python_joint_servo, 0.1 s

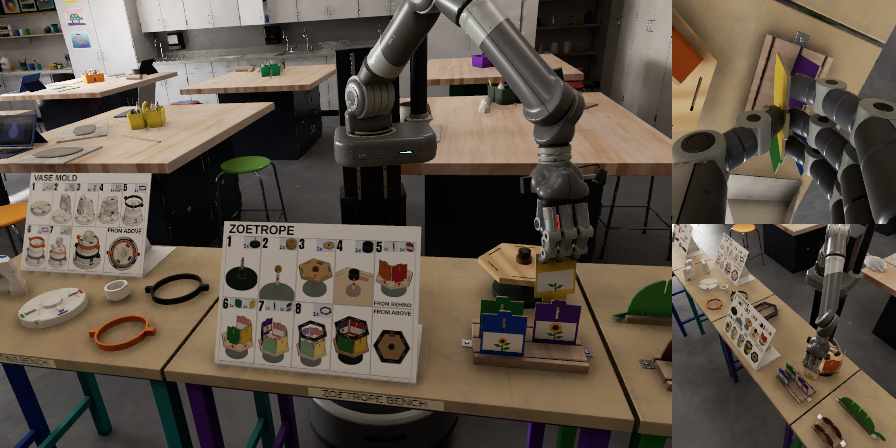R joints -31 41 2 89 -20 45 20, 637 336 203, 21 5 -98, 97 9 21, 0, tips 0 -11 176, 30 11 178, 0 10 178, -30 10 178. Torso joints 884. Base. Camera 1516 -49 673, -91 -5 -40, -2 100 -7
arm.servo_j([-0.535, 0.718, 0.027, 1.548, -0.341, 0.789, 0.350])
arm.gripper.move(0.000)
arm.move_thumb(0.000, -0.011, 0.176)
arm.move_index(0.030, 0.011, 0.178)
arm.move_middle(0.000, 0.010, 0.178)
arm.move_ring(-0.030, 0.010, 0.178)
torso.move(0.884)
base.move(0.000, 0.000, 0.000)

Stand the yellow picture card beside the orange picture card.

arm.servo_j([-0.451, 0.629, 0.121, 1.678, -0.376, 0.636, 0.111])
arm.move_thumb(0.000, 0.004, 0.169)
arm.move_index(0.030, 0.003, 0.175)
arm.move_middle(0.000, 0.001, 0.175)
arm.move_ring(-0.030, 0.002, 0.175)
